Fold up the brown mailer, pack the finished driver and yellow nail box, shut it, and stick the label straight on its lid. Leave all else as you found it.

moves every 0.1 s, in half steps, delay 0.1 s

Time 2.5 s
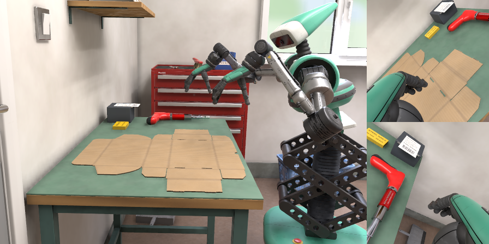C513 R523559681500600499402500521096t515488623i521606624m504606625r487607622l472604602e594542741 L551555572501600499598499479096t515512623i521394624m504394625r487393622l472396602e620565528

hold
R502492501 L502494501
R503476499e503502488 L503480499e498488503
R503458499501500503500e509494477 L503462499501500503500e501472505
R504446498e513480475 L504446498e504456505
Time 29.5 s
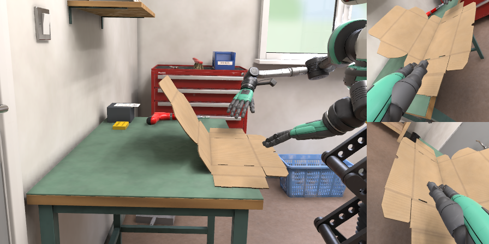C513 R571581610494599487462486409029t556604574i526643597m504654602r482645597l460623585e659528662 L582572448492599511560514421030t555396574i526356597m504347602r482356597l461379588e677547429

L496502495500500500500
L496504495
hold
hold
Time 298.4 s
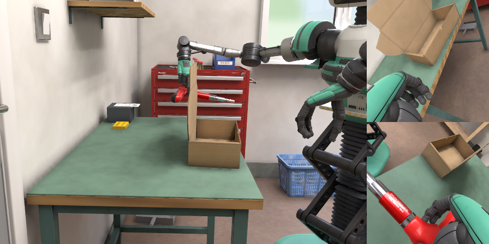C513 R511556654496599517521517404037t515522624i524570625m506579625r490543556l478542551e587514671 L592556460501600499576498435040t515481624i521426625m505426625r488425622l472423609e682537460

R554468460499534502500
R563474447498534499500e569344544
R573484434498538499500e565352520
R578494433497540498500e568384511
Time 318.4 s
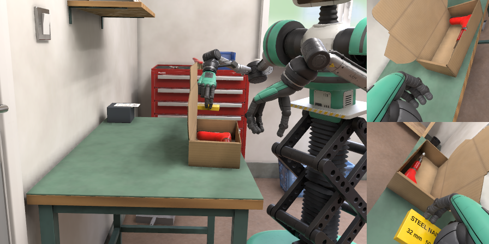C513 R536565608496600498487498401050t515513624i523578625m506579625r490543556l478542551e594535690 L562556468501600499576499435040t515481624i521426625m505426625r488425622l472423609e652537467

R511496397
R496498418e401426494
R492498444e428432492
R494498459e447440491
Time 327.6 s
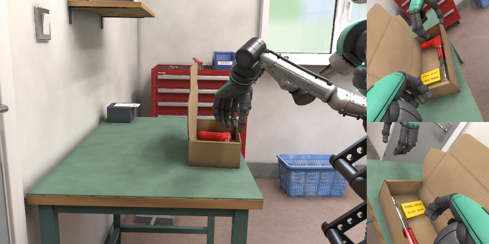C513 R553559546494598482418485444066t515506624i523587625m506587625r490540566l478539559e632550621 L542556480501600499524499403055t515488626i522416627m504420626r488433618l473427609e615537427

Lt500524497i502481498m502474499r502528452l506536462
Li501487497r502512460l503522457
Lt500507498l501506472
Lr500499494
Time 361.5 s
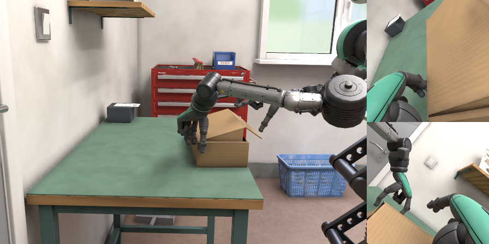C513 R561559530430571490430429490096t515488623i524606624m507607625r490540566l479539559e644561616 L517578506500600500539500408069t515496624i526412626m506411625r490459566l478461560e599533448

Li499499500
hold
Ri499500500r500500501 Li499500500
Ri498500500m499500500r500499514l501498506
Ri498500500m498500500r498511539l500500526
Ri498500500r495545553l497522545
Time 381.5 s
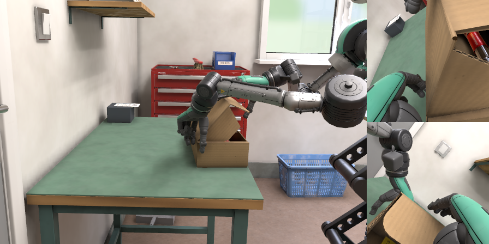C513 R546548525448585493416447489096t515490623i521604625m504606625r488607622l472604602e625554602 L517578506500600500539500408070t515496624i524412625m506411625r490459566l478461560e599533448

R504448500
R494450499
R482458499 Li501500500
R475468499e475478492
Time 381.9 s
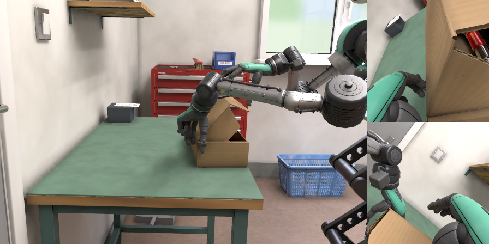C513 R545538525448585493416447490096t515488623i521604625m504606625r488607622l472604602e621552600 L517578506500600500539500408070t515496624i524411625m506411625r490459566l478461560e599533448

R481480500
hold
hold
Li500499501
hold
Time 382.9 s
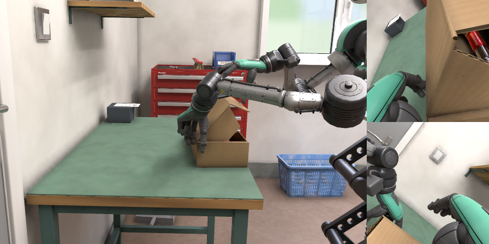C513 R541539524448585493416447490096t515488623i521604625m504606625r488607622l472604602e620551600 L517578506500600500539500408070t515496624i524410626m506411625r490459566l478461560e598533448

R491522499501500498500
R491522499500500496500
R491524499500500496500
R493524500
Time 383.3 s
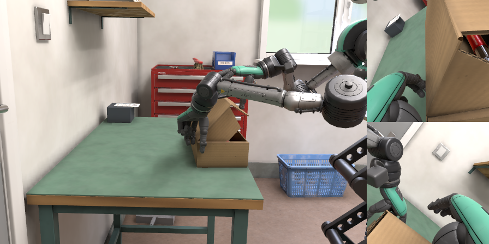C513 R540544524450586494414449489096t515487623i521604625m504606625r488607622l472604602e621551599 L517578506500600500539500408070t515496624i524411625m506411625r490459566l478461560e599533448

R491522499501500498500
R488522500
R488522500
R490522501t501503501
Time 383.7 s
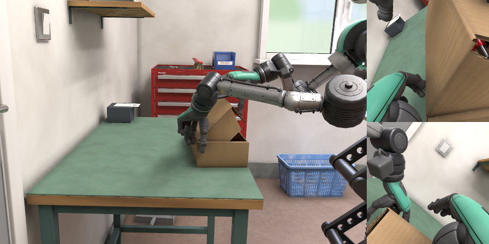C513 R538549524451587494414451489096t515486622i521604625m504606625r488607622l472604602e622552599 L517578506500600500539500408070t515496624i524411625m506411625r490459566l478461560e599533448

R493514500
R496504500t500505502 Li501500501
hold
Rt500506502
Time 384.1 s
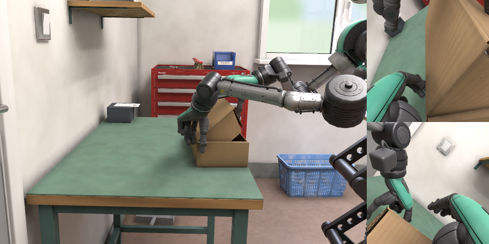C513 R537550524451587494414451489096t515486622i521604625m504606625r488607622l472604602e622553599 L517578506500600500539500408070t515496624i524410626m506411625r490459566l478461560e598533448

R497502501
R497510501t500506502
R497518501t500507502
R497524501t500506501
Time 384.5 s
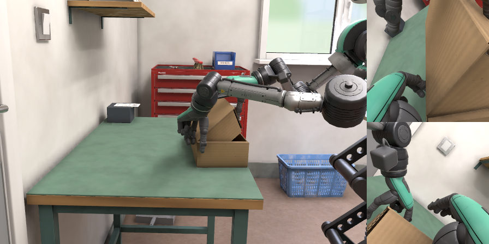C513 R537552524451587494414450489096t515488623i521604625m504606625r488607622l472604602e622553599 L517578506500600500539500408070t515496624i524410626m506411625r490459566l478461560e598533448

R499526502 Li500501499
R499526502e508504510
R502524501
R502522501t500502501
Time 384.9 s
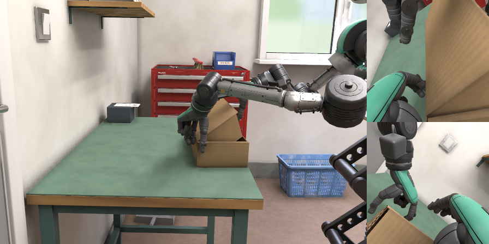C513 R537557524451587494414450489096t515491623i521604625m504606625r488607622l472604602e624554600 L517578506500600500539500408070t515496624i523411625m506411625r490459566l478461560e599533448

R504522500t500501501
R506520501t500501501
R507520500 Li501499500
R507520500
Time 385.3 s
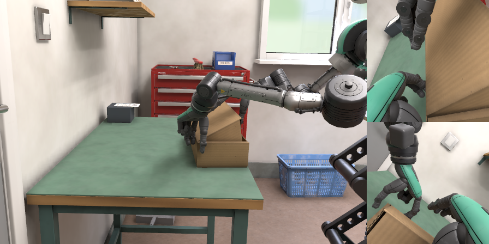C513 R539561524451587494414450489096t515487623i521604625m504606625r488607622l472604602e626556601 L517578506500600500539500408070t515496624i523411625m506411625r490459566l478461560e599533448

R506518501 Li501499501
R503512502
hold
hold
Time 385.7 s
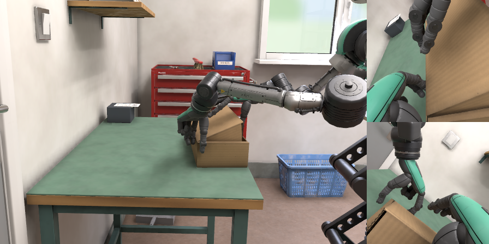C513 R539564524451587494414450489096t515487623i521604625m504606625r488607622l472604602e627557601 L517578506500600500539500408070t515496624i524410626m506411625r490459566l478461560e599533448

Li500501500
R500500500
R513498501
R527494502t499504501
R536494503500498500500 L500498500i500501499
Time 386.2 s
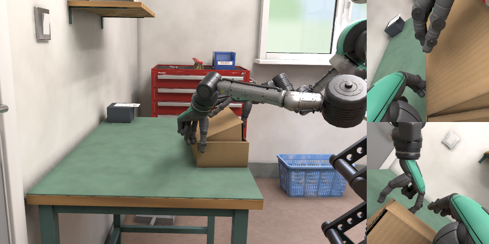C513 R542563525451587494414450489096t515488623i521604625m504606625r488607622l472604602e629557602 L517578506500600500538500408070t515496624i524410626m506411625r490459566l478461560e599533448

R539496505499498497500 L498494499
R543500510501496491500t500498500 L493488496
R543502514503494488500t500497499e510496527 L491482495
R535510516501496487500 L492468493i500499500
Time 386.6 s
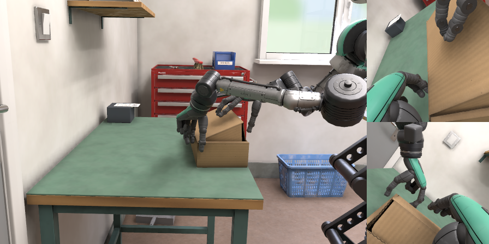C513 R551563526455589493412455487096t515489623i521604625m504606625r488607622l472604602e632558606 L515576505500600500538500408070t515496624i524412625m506411625r490459566l478461560e598532449

R525516517501498487500t500499500 L495454492
R517524518503498488500 L499442486
R511526513503500490500 L504438481
R506528509502500492500 L517442473
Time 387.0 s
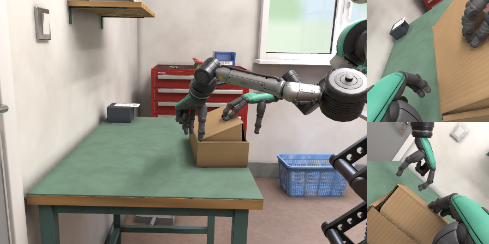C513 R555567530462592494409462485096t515488623i522606624m504607625r488607622l472604602e634558609 L515565503500600500539500408070t515496624i524411625m506411625r490459566l478461560e597528446

R504526505501500491500 L528452465
R502524504501500491500 L532456459
R502522501501502494500i499500500m500499500 L530458462
R500520500501502494500 L520472475
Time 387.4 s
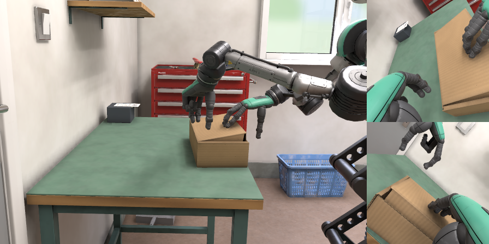C513 R556572530467594495407466485096t515488623i521605624m504607625r488607622l472604602e635559609 L521556495499600500539500408070t515496624i524411625m506411625r490459566l478461560e601526437

R500518500
R499516502500500496500
R499516502 L499500502
R500512500
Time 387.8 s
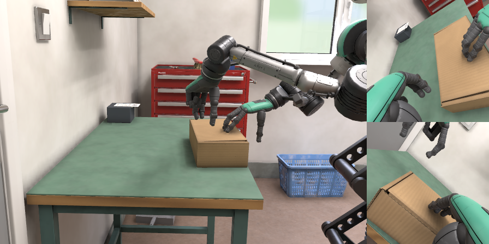C513 R556575530469595495406468485096t515488623i521606624m504607625r488607622l472604602e636559609 L522555494500600500538500408070t515496624i524411625m506411625r490459566l478461560e602526436

hold
hold
hold
R500508500
R500514500i501500500m500498501
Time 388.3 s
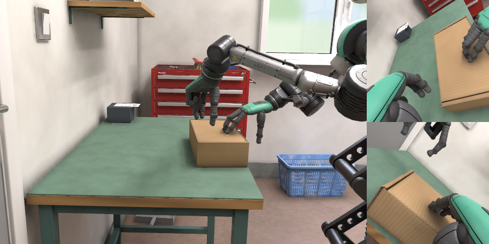C513 R556576530469595495406468485096t515488623i521606624m504607625r488607622l472604602e636560609 L522554494500600500538500408070t515496624i524411625m506411625r490459566l478461560e602526436

R500514500
hold
hold
Rm499497502
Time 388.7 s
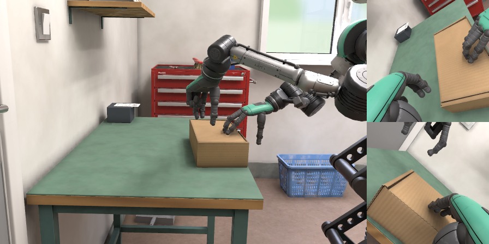C513 R556577530467594495407467485096t515488623i521606624m504608625r488607622l472604602e637560609 L522554494500600500538500408070t515496624i524411625m506411625r490459566l478461560e602526436

R500508500m499496502
R500492500
R498474503
R493448512499506506500i500501500e485488505
R492432525499512518500m501501499
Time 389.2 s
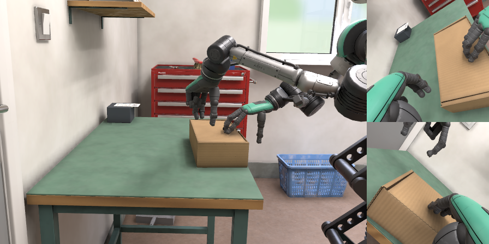C513 R556574531468595495406468485096t515488623i521604625m503604627r488607622l472604602e635559609 L522555494500600500538500408070t515496624i524411625m506411625r490459566l478461560e601526436

R491424534498516527500
R491422539499518529500
R488422539499518529500
R486428538499518529500m500501500e497492512
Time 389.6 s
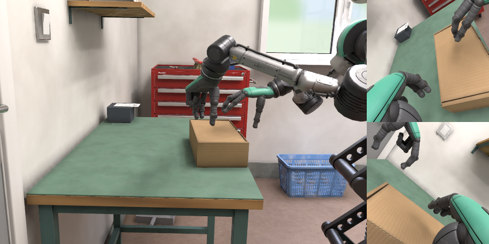C513 R553558538451587498413451496096t515488623i521606624m504606626r488607622l472604602e635558612 L522554494500600500538500408070t515496624i524411625m506411625r490459566l478461560e602526436

R492454525499512521500
R498482508
hold
R500500500
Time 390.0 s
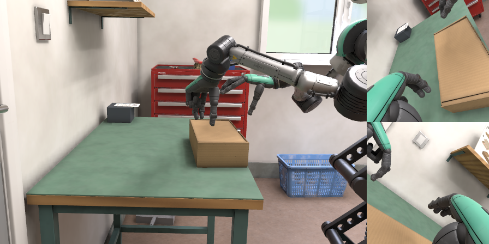C513 R551549543441581502419441503096t515488623i521606624m504606626r488607622l472604602e635557613 L522555494500600500538500408070t515496624i524411625m506411625r490459566l478461560e601526436

hold
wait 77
Rr500497500
Ri501500500r500474500l501490504
Ri502500500m501500500r501445484l504461505
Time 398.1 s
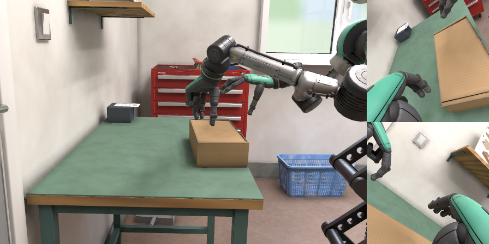C513 R551550543441581502419441502096t515488623i522606624m504606626r488599622l472602604e635557613 L522555494500600500538500408070t515496624i524411625m506411625r490459566l478461560e601526436

Rm502500500r502442458l507439483
Rr502463446l506449457
Rr501488463l504476457
Rl500497474
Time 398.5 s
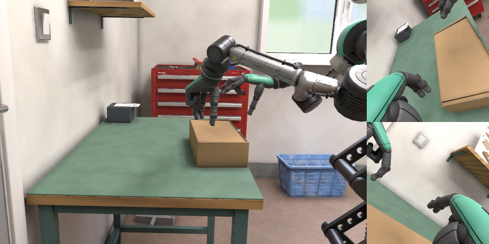C513 R551550543441581502419441502096t515488623i523606624m506606626r490540570l479538569e635557613 L522555494500600500538500408070t515496624i524411625m506411625r490459566l478461560e601526436

Rr500501497l500500493
Rr500500498
Rl501500498
Rl500501498
Rl500501498
B502494505
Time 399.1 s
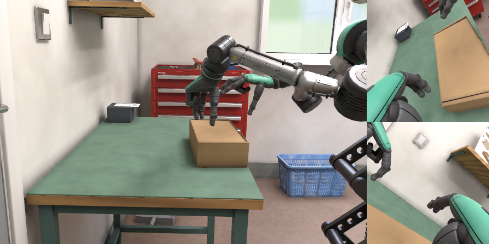C513 R551550543441581502419441502096t515488623i523606624m506606626r490540566l479539560e635557613 L522555494500600500538500408070t515496624i524411625m506411625r490459566l478461560e601526436

B505483516
B509470529
B512459539
B516450548
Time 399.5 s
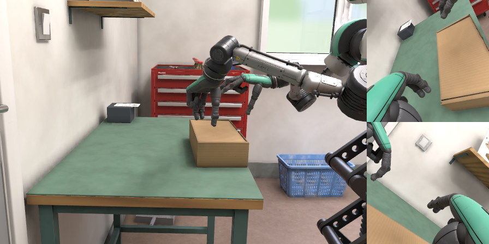C513 R548550544441581498419441496096t515488623i523606624m506606626r490540566l479539560e627557621 L523555493500600500545500411070t515496624i524411625m506411625r490459566l478461560e606526442

B519443556
B520439560
B520438561
B520440559
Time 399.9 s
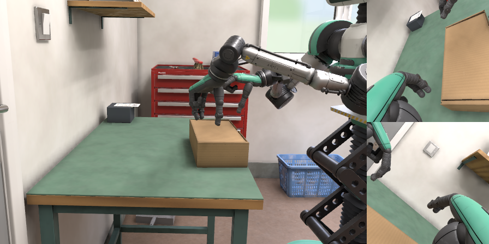C513 R541550548442581488421441483096t515488623i523606624m506606626r490540566l479539560e606557636 L524555493500600500559500419070t515496624i524411625m506411625r490459566l478461560e615526456

B519444554
B515452547
B512462537
B508474525
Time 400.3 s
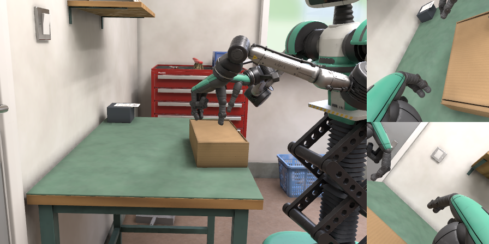C513 R534550550445581480424441473096t515488623i523606624m506606626r490540566l479539560e586557646 L525555494500600500570499428070t515496624i524411625m506411625r490459566l478461560e620526469

B504487512
hold
hold
hold
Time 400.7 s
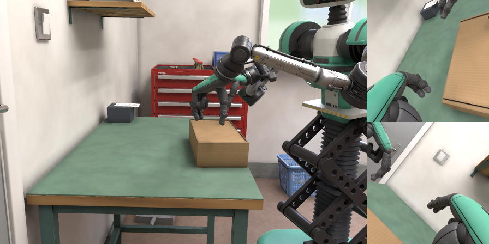C513 R534550549445581479425441471096t515488623i523606624m506606626r490540566l479539560e583557647 L526555493500600500571500430070t515496624i524411625m506411625r490459566l478461560e621526471

hold
hold
hold
hold
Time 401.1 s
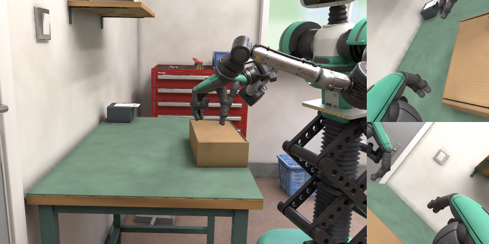C513 R533550550445581479425441471096t515488623i523606624m506606626r490540566l479539560e583557647 L525555494500600500571500430070t515496624i524411625m506411625r490459566l478461560e621526471

hold
hold
hold
hold
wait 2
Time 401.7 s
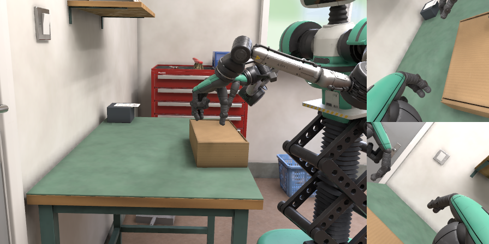C513 R533550550445581479425441471096t515488623i523606624m506606626r490540566l479539560e583557647 L526555493500600500571500430070t515496624i524411625m506411625r490459566l478461560e621526471

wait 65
R483502539499504506500t500508501i500492501m500496499
R467504578498508511500t500514501i500486501m500490499
R459506599497512512500t500515501i500486501m500488500
R459504599497512512500t500512500i500488500m500487500e522472591
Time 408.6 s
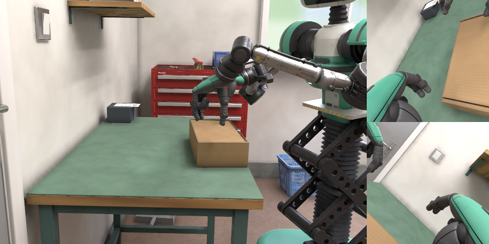C513 R529550560441578480426437474083t515499624i523595625m506599625r490540566l479539560e586555659 L526555493500600500571500430070t515496624i524411625m506411625r490459566l478461560e621526471

R457506598497512512500t500512500i500488500m500487500e523464589
R457506598499512513500t500514500i500489500m500488500e526460584
R458506596499512513500t500513500i500488500m500488500e531460577
R458504596498510515500t500510500i500488500m500488500e529456571
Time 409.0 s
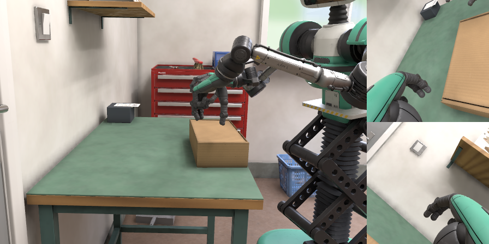C513 R520551580432572484431430481052t515514624i523580625m506583625r490540566l479539560e592547677 L526555493500600500571500430070t515496624i524411625m506411625r490459566l478461560e621526471

R458506596496510514500t500508500i500495500m500488500e528452566
R458508596497512512500t500502500i500495500m500495500e526452558
R456508595499512513500t500503500m500496500e525452548
R455514594499512513500m500499500e523456540
